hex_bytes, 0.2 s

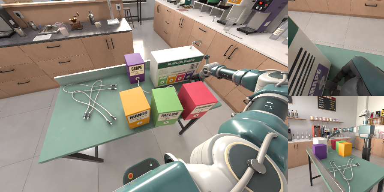R 390 557 604, -55 72 42, 83 51 21, 1, tips 16 36 124, 16 59 126, 7 45 63, -10 43 56, -22 42 51. Base. Camera 612, 0 80 61, 100 0 0

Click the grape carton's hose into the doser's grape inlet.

83B7FB81780E7F27ECFF28008008008008008008008008008008008008008008007FF8007FD
